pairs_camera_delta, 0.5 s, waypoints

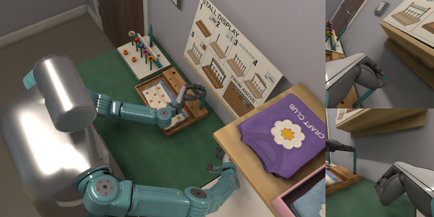R 253 161 1445, -34 -24 91, 64 -76 4, 0, tips 21 44 80, 18 47 124, 6 44 75. L 180 -77 1453, 98 -10 16, 17 85 -50, 10, tips 15 -34 125, 21 -59 126, 4 -59 126. Base. Camera 1399, 2 -51 -86

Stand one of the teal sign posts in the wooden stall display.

R: position x=+0 y=+0 z=+0 thumb thumb_x=+0 thumb_y=+0 thumb_z=+0 index index_x=+0 index_y=+0 index_z=+0 middle middle_x=+0 middle_y=+0 middle_z=+0 | L: position x=+8 y=-3 z=+0 rotation rx=+0.1 ry=-0.7 rz=+0.4 grip=-10 thumb thumb_x=+0 thumb_y=-6 thumb_z=+0 index index_x=+0 index_y=+7 index_z=-1 middle middle_x=+0 middle_y=+7 middle_z=-1 | base forward=+0 left=+0 turn_left=+0.0
